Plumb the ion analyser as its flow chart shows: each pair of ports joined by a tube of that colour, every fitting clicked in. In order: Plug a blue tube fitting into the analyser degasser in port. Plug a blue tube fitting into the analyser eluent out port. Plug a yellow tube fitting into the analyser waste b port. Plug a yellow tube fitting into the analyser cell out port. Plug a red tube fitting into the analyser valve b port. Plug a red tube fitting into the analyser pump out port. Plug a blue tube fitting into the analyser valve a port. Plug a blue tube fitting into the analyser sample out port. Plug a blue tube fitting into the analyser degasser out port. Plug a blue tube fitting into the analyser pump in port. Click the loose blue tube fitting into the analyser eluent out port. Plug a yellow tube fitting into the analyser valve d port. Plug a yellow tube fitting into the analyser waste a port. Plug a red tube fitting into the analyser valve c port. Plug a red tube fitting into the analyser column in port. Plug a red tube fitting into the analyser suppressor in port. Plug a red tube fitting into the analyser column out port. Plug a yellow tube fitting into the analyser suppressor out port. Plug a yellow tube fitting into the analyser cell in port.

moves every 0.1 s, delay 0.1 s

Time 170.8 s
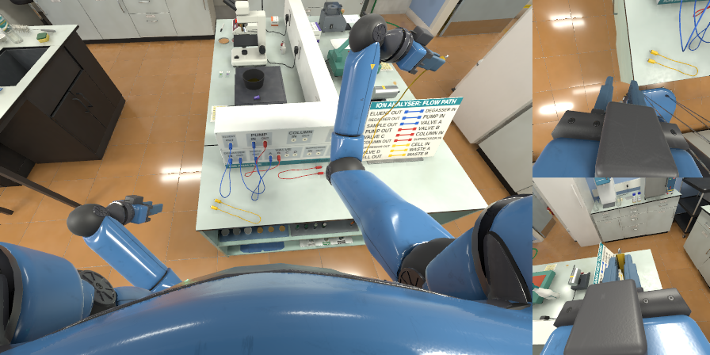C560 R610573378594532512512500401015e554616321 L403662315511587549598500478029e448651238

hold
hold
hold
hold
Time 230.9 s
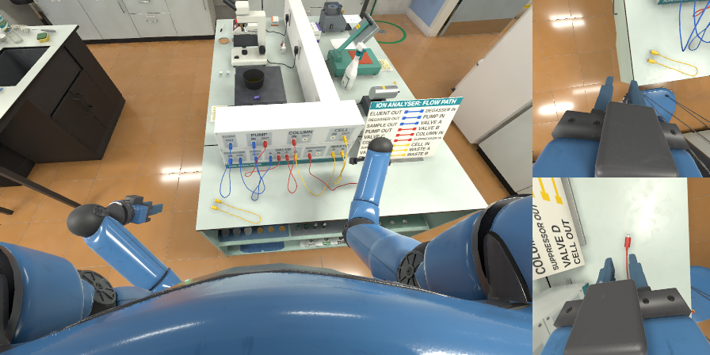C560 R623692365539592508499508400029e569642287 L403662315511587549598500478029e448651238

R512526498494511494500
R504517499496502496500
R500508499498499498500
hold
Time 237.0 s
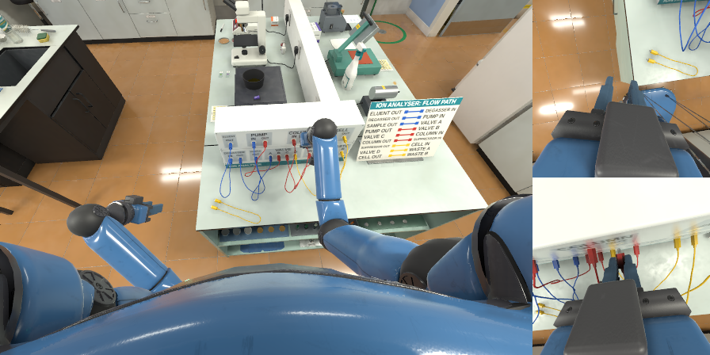C560 R543667388496588547600500508015e550644286 L403662315511587549598500478029e448651239

R498500514504500501500
R499501517506500500500
R499500516504500500500
R499499511499500500500
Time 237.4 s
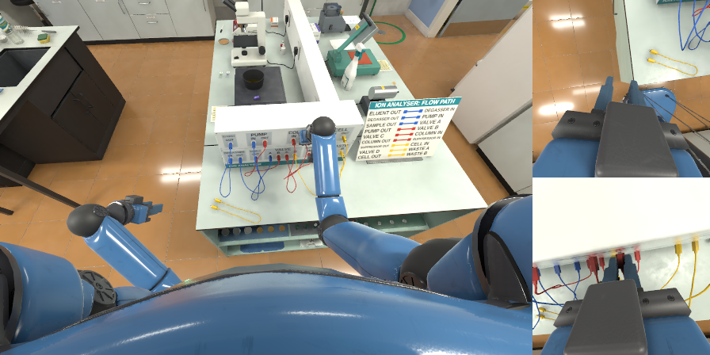C560 R542668393496586550600500508015e550643289 L403662315511586549598500478029e447651240

R500499505498500500500
R500499499500500500500
R500499498
R500499498500499500500
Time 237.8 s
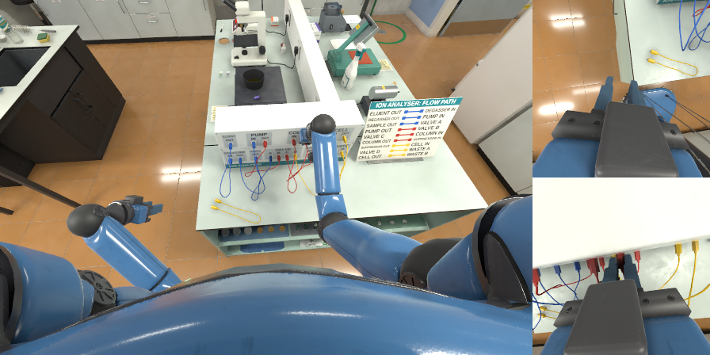C560 R542667391496588547600500507015e550642289 L403662315511587549598500478029e447651238

hold
hold
R499499499
hold
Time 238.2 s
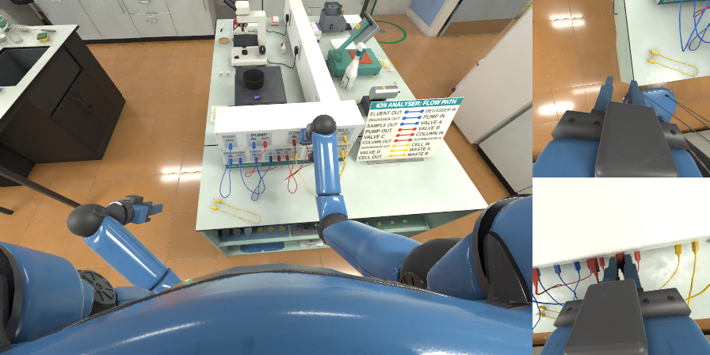C560 R542667391496588547600500508015e550642288 L403662315511587549598500478029e447651238

R499499499500500500500
R500499499500500500514
hold
hold
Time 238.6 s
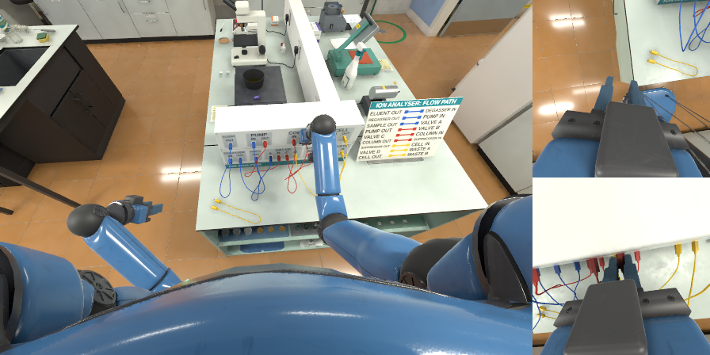C560 R542667391496588547600500508015e550642288 L403662314511587549598500478029e447651238

hold
R500500499
hold
R500496497
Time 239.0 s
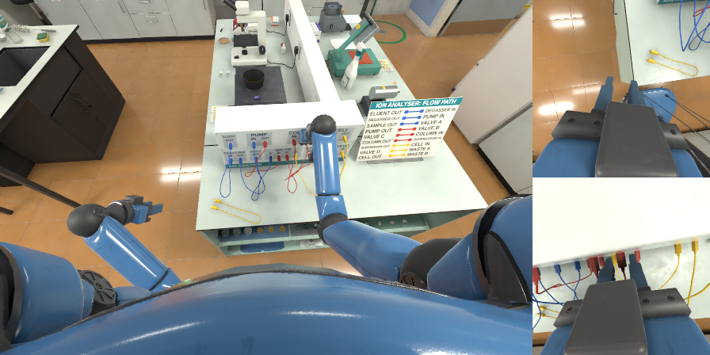C560 R542667391496588547600500508029e550642288 L403662315511587549598500478029e448651238

R501486492
R495479484501499501500
R482478476501496502500
R467483470502492503500
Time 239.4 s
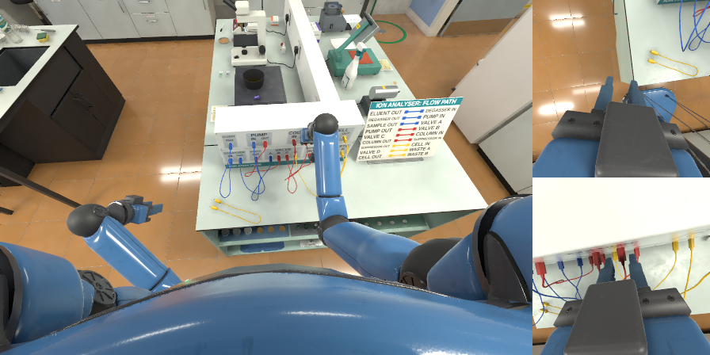C560 R540661386495588548600501509029e549644285 L403662314511587549598500478029e447651238

R454492467504489503500
R445500466504488504500
R443504466504487505500
R442507467504486505500
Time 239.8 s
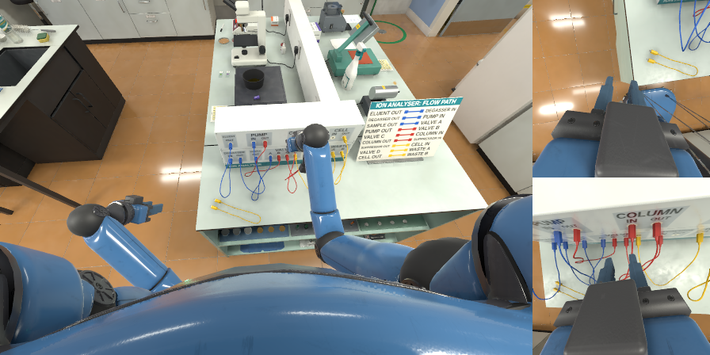C560 R523658373484585550597505523029e547647276 L403662315511587549598500478029e448651238

R442509468504486505500
R442510468504486505500
R442511468504486505500
R442512468503486505500
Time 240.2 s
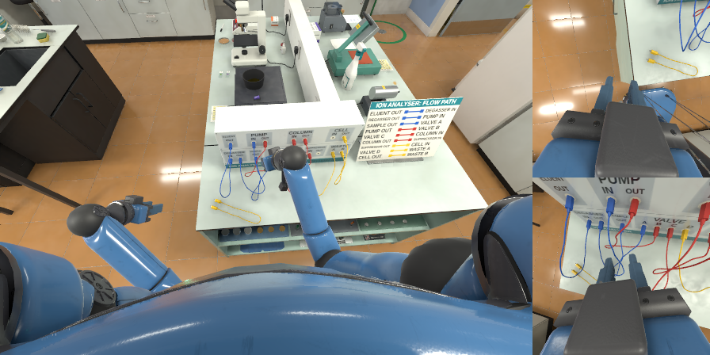C560 R494662357466579550589509545029e546650262 L403662315511587549598500478029e448651238

R442513469503486505500
R442514470504486505500
R442516470504487505500
R443519472504488504500
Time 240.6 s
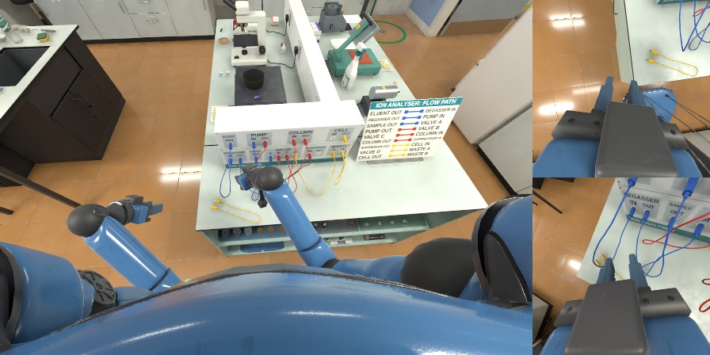C560 R472667345453575547578511561029e546651258 L403662315511587549598500478029e448651238

R444524475504488503500
R449532481505489501500
R458544489507491498500
R470550496507494496500
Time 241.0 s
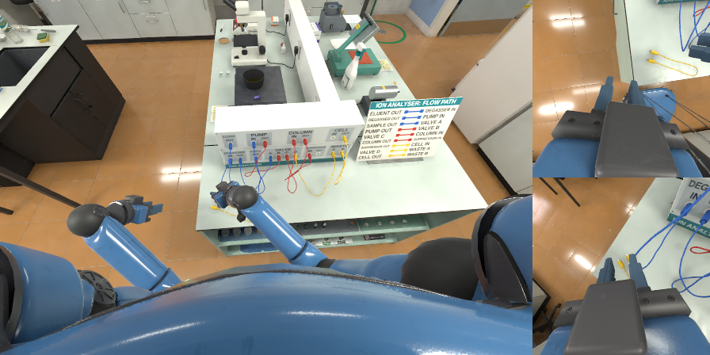C560 R448678335443570542566509574029e542650259 L403662315511587549598500478029e448651239

R485550500505497497500
R495542501
R500530501501499499500
R501516501
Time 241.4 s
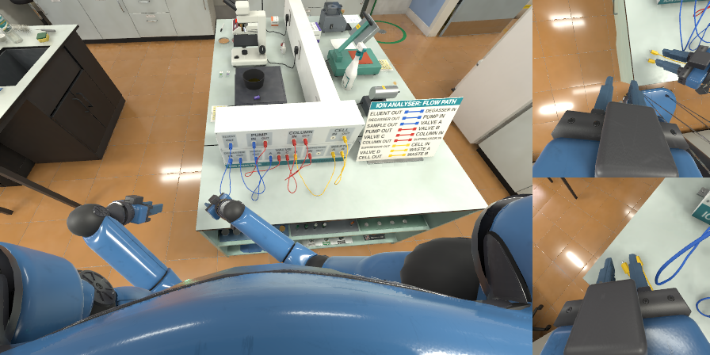C560 R440699333443569544562501578029e538649260 L403662315511587549598500478029e448651238

R501506500
hold
hold
hold
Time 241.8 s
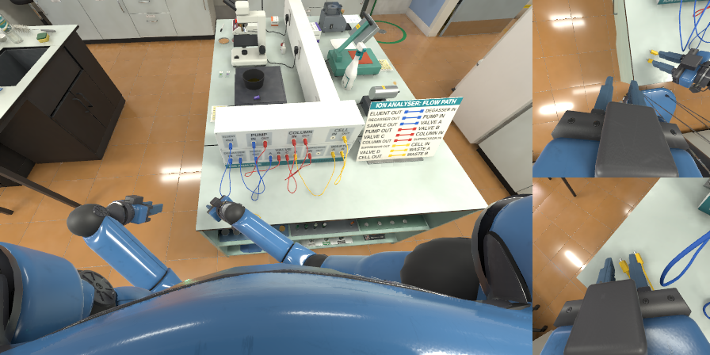C560 R440703334443570544562500579029e537649261 L403662315511587549598500478029e448651238

R500512501500499500497
R501523501500498500500
R501523500
R500517500
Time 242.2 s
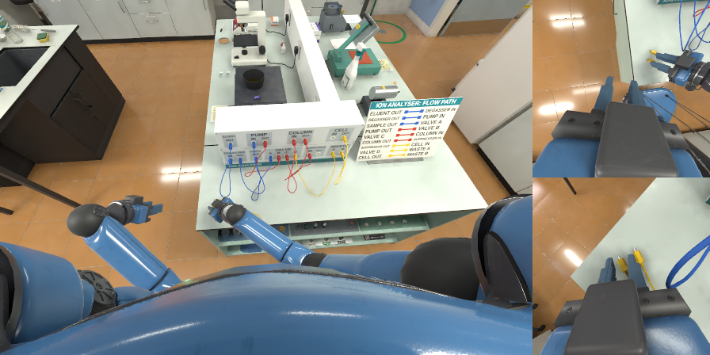C560 R440711334443570543560500580026e536649262 L403662315511587549598500478029e448651238

R499510500
R500504500
hold
hold
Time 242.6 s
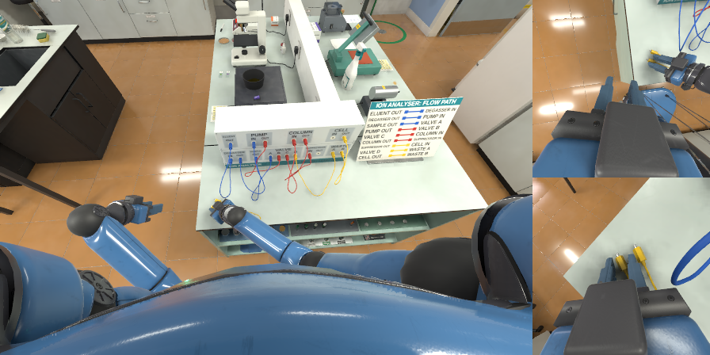C560 R440713334443570543560500580026e535648263 L403662315511587549598500478029e448651238

R500500499500500500475
hold
R500500500
hold
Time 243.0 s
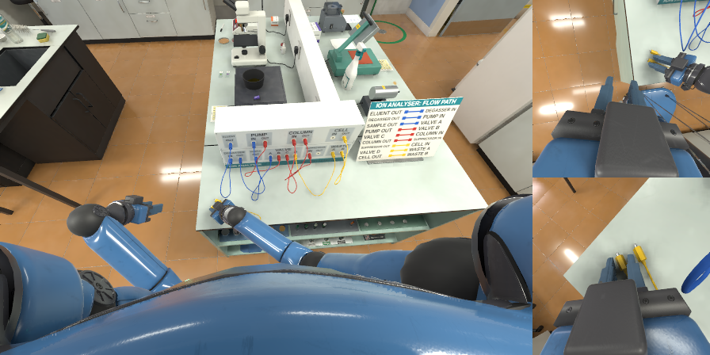C560 R440714334443570543560500580015e535648263 L403662315511587549598500478029e448651238

hold
hold
R500497500
R500484500
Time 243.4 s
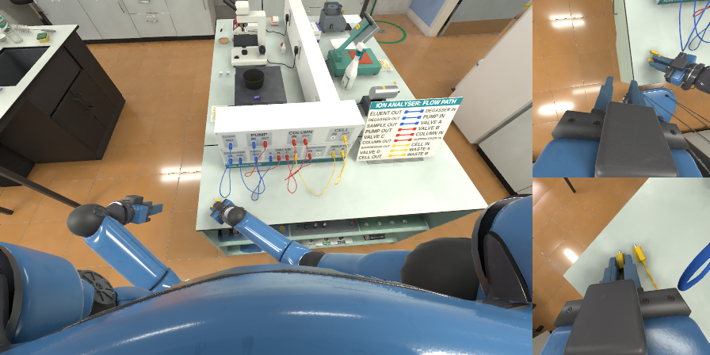C560 R440713334443570543560500580015e535648263 L403662315511587549598500478029e448651238

R500473500
R500480500
R500493499
hold
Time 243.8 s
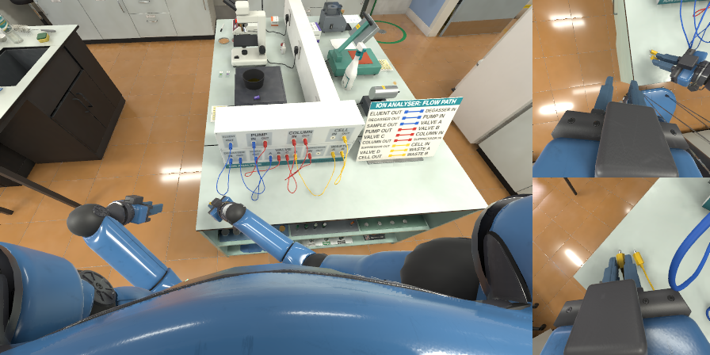C560 R440705334443570543560500580015e536649261 L403662315511587549598500478029e448651239

R500500500
R501499500
R503493495500500501500
R507484490501500501500
R517471486502500502500
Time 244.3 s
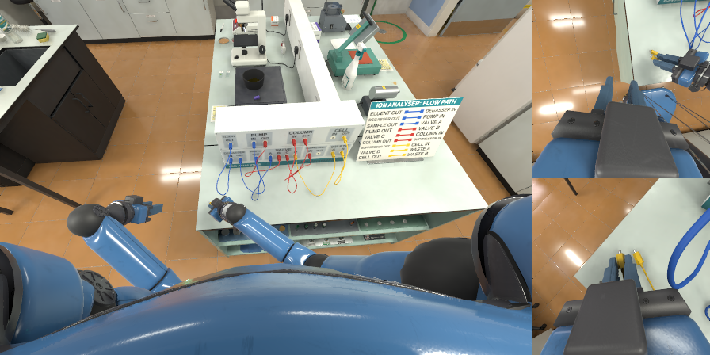C560 R441704333442569543560501580015e538649260 L403662315511587549598500478029e448651238

R528461486502500502500
R540460495501501502500
R550466505500503501500
R556472512500503499500
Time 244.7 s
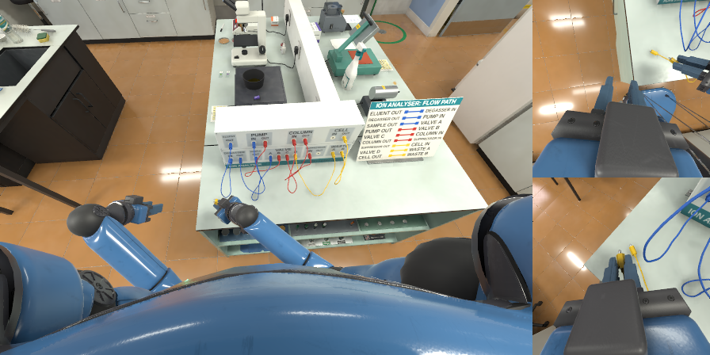C560 R452689328441567545561500579015e550651252 L403662315511587549598500478029e448651239

R558476514499504498500
R559479514499504498500
R561480514499504498500
R561478513498505498500
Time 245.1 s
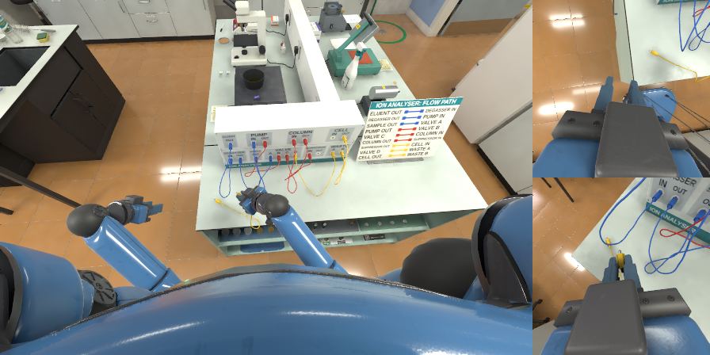C560 R478678333444568547565500576015e558651242 L403662315511587549598500478029e448651238

R560476512498506498500
R559475511499506498500
R559475510499506498500
R559475510499506498500
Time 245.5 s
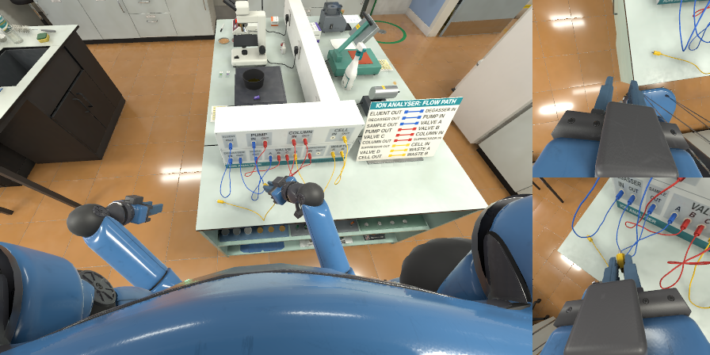C560 R504667338449570549570501571015e556650237 L403662315511587549598500478029e447651239

R559474510499506499500
R559473510500507500500
R559472510501507500500
R559470509502507501500
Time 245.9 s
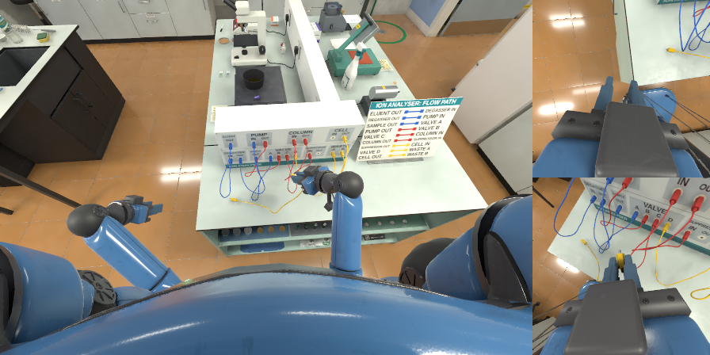C560 R530656342454571553576501565015e552651240 L403662315511587549598500478029e448651238

R559470509503507502500
R558468509504508502500
R558467509505508503500
R557466509505507503500
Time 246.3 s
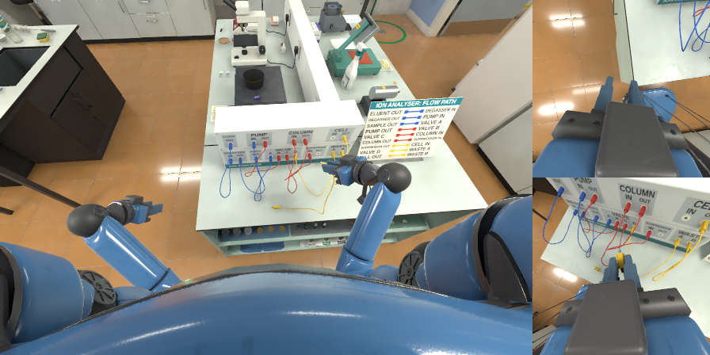C560 R558640346459566562583500555015e556651255 L403662315511587549598500478029e448651238

R556465509505507503500
R556463509505508503500
R555463510505508502500
R553462511505507502500
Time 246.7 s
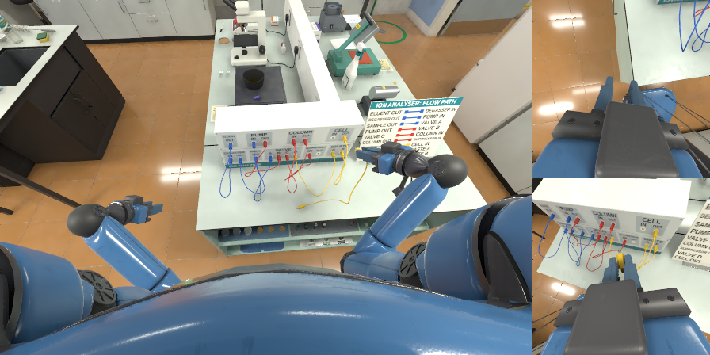C560 R579627349462560570588501547015e566649265 L403662315511587549598500478029e448651238

R552462512504506502500
R549463514503505501500
R544466515503505501500
R537470514502504500500
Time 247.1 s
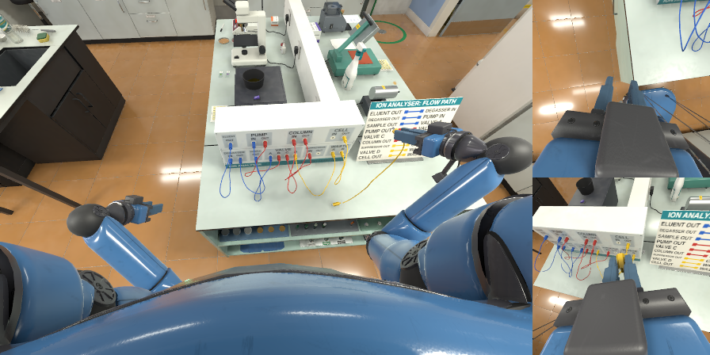C560 R604609356468555577592501538015e588638279 L403662315511587549598500478029e447651238

R531474512501504500500
R524479510
R518484508501503500500
R513489506500503499500
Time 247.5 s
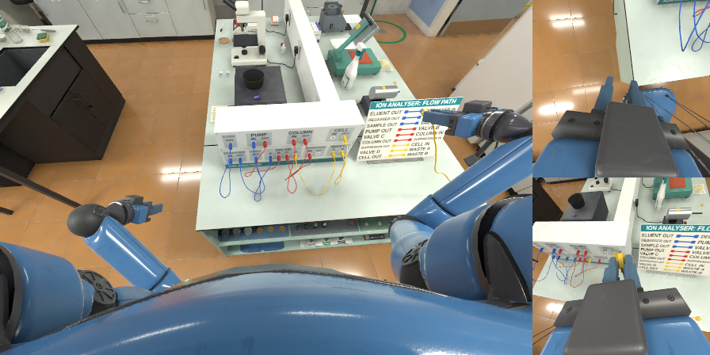C560 R616599360470553579594501535015e596632284 L403662315511587549598500478029e447651238

R508495504
R503503502499502500500
R499509500
R496519499
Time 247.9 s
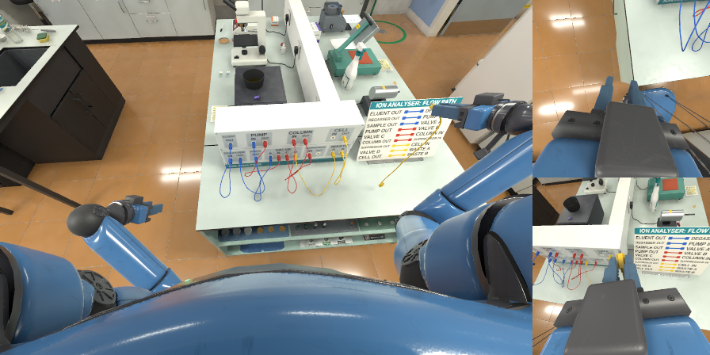C560 R620598362474554580595500531015e598630285 L403662315511587549598500478029e447651238

R493529499499501499500
R489539497498502499500
R484548493497503499500
R477552489496503499500
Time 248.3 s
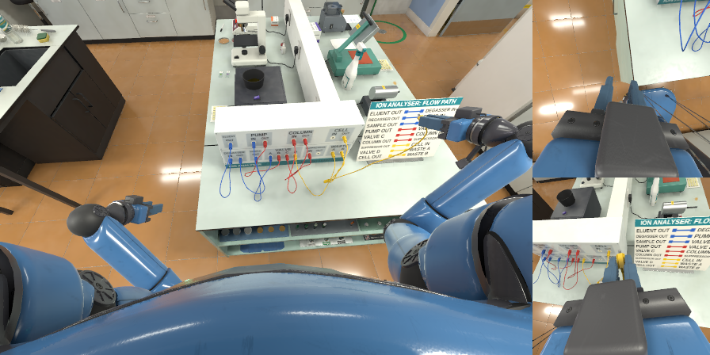C560 R617610362476556579596500529015e591636281 L403662315511587549598500478029e447651238

R471553486495503499500
R467553485494503498500
R463552487494502498500
R460550492493502499500
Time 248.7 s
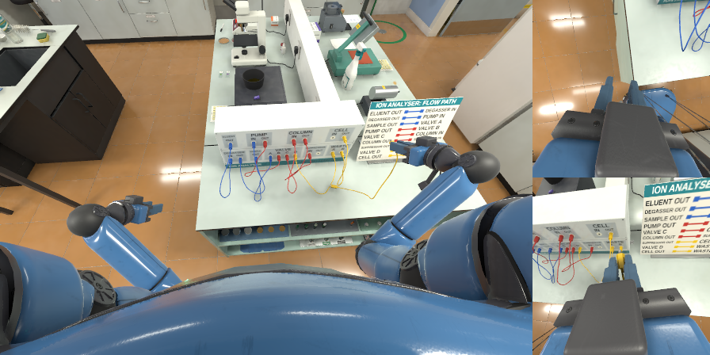C560 R605633356481562576597500525015e572647268 L403662315511587549598500478029e447651238

R461545496493503499500
R476527498
R492509498
R500501499
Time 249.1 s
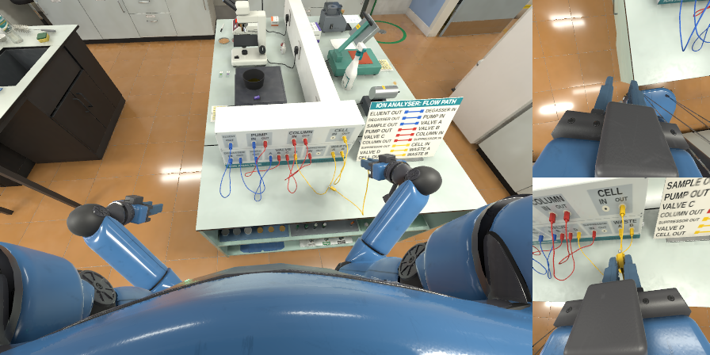C560 R591651354485568572598500521015e558651256 L403662315511587549598500478029e448651238

hold
hold
hold
R479518499497501499500
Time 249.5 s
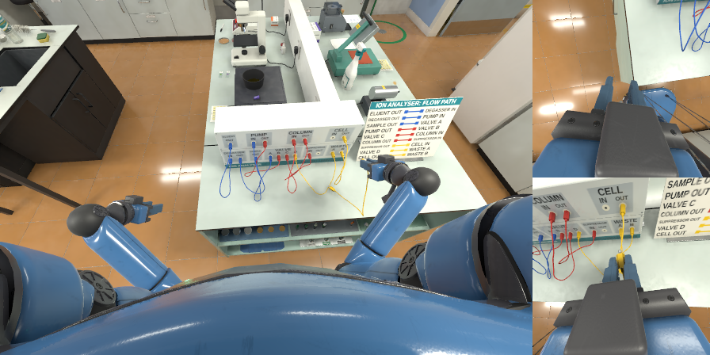C560 R590652354484568571598500521015e558651256 L403662315511587549598500478029e447651238

R458536499494502499500
R451542501494502498500
R454541505495502498500
R466542520498501497500
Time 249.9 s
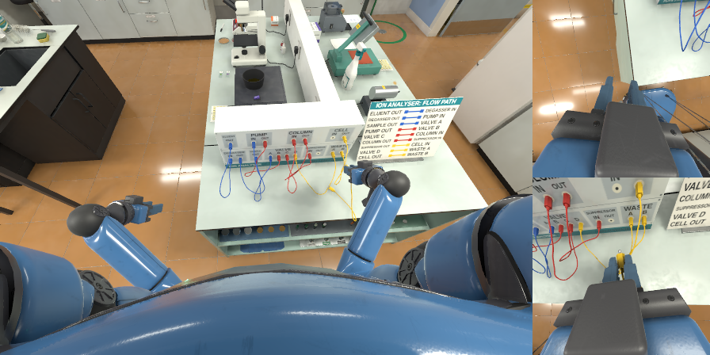C560 R576664354487573567598500519015e552651248 L403662315511587549598500478029e448651238

R479543536502501496500
R488542547504502497500
R494538551504503499500
R497531549504504502500
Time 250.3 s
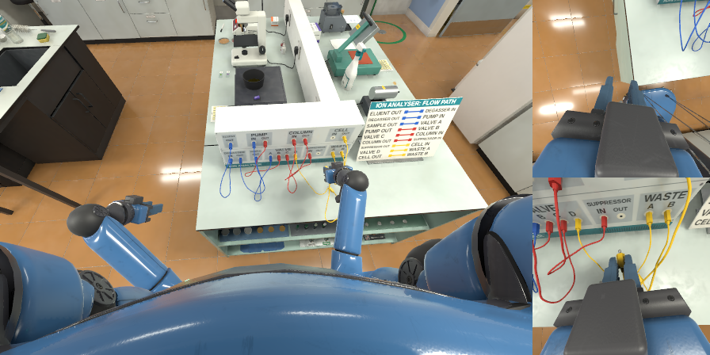C560 R565683368492573567598495517015e553651251 L403662315511587549598500478029e448651239

R498523543503506504500
R499513531502505504500
R501506519501504503500
R501502509501502502500
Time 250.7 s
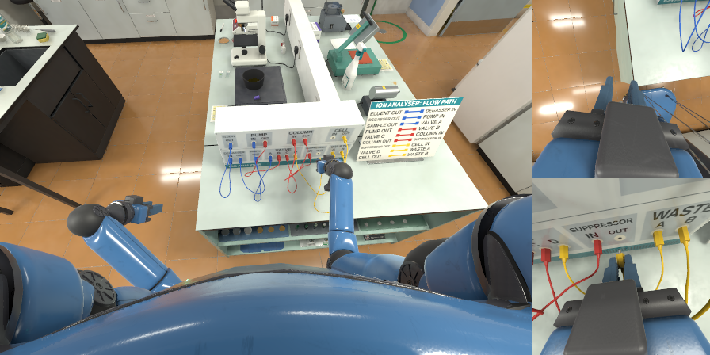C560 R564694386494570571599498510015e555650265 L403662314511587549598500478029e448651238

hold
hold
R500498505
R500497510500501501500
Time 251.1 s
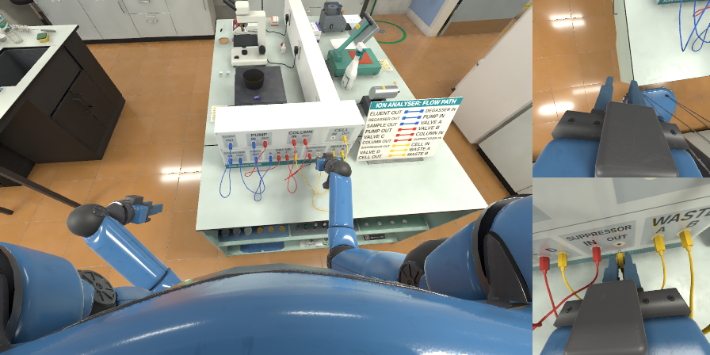C560 R564695388494570571600500508015e555649267 L403662315511587549598500478029e447651238

R500498513501501501500
R499500513502500500500
R499500515505500500500
R499500519507500500500
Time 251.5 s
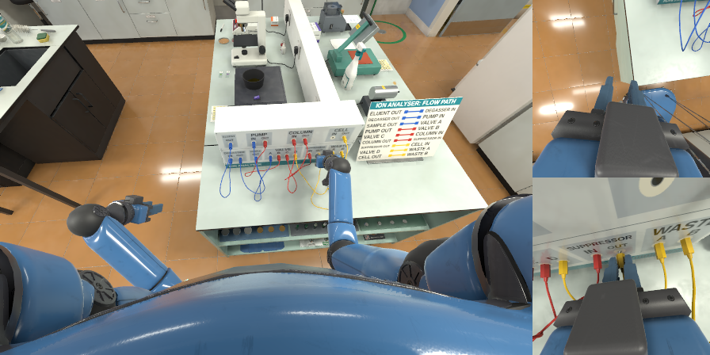C560 R564694392494569572600500508015e556649271 L403662315511587549598500478029e448651239

R500499518503500500500
R500498513499500500500
R501498507499500500500
R501498501500500500500
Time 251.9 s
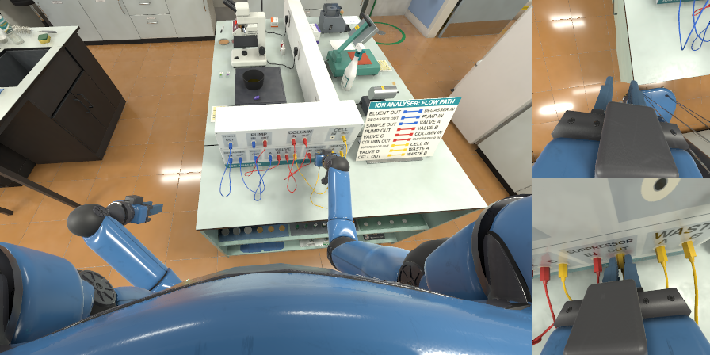C560 R563695395494569572600501508015e556648275 L403662315511586549598500478029e448651240

R500498500
R500498501
hold
hold
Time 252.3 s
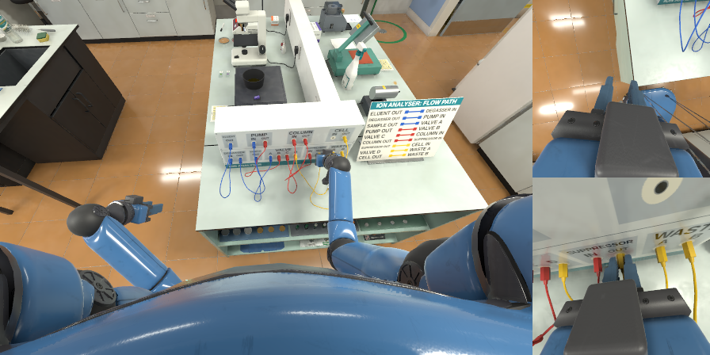C560 R564694393494570571600501508015e556648272 L403662315511587549598500478029e448651238

R500498502
R500498505
R500498508500501499500
R500498512498501499500
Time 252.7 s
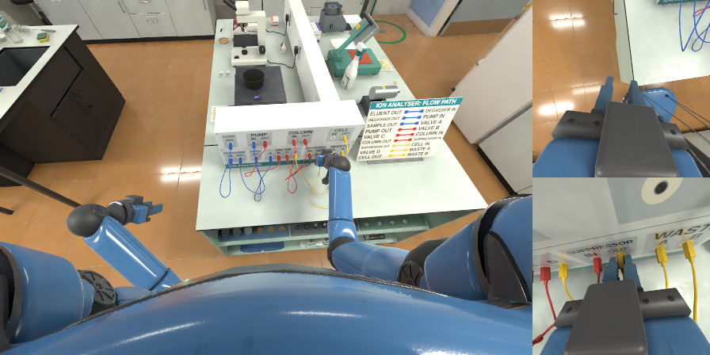C560 R564694394494570571600501508015e556648274 L403662315511587549598500478029e448651239

R500498515498500500500
R500499515504500500500
R500500514511500500500
R500500514514500501500
